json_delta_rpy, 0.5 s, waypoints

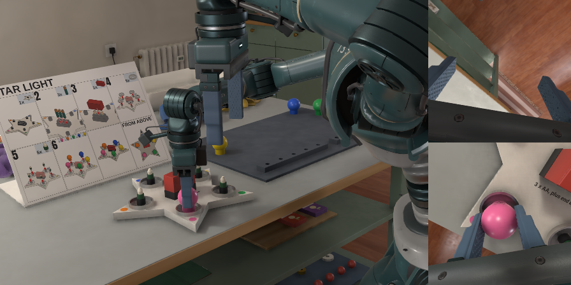R 450 -20 52, 0 0 -100, 24 -97 0, 40. L 269 319 329, 0 0 -100, 0 100 0, 110. Base. Camera 71 1070 562, 26 -91 -32, -96 -26 -5

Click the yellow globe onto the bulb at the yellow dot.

{"right": {"position": {"x": -0.4, "y": -0.5, "z": 2.7}, "grip": 0.54}, "left": {"position": {"x": -0.3, "y": -0.2, "z": -0.1}}, "base": {"forward": -0.1, "left": 0.0, "turn_left": 0.0}}
